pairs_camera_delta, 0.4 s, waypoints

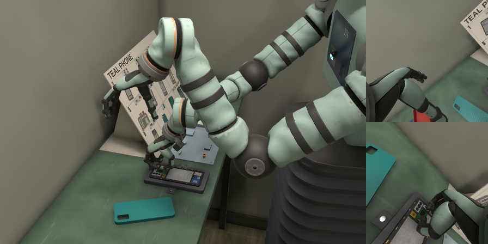R -61 134 1094, 15 88 45, -93 -3 36, 9, tips 15 24 91, 14 55 92, 5 37 62. L -111 -18 836, -1 86 51, 99 7 -9, 81, tips 13 10 103, 18 -89 104, 3 -90 105. Base. Camera 695, 1 -86 -51

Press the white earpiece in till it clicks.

R: position x=+0 y=+4 z=+2 rotation rx=+0.0 ry=+0.2 rz=-0.1 grip=+1 thumb thumb_x=+0 thumb_y=+0 thumb_z=+0 index index_x=+0 index_y=+0 index_z=+0 middle middle_x=+0 middle_y=+0 middle_z=+0 | L: position x=+0 y=+0 z=+0 rotation rx=-0.1 ry=+0.0 rz=+0.0 | base forward=+0 left=+0 turn_left=+0.0
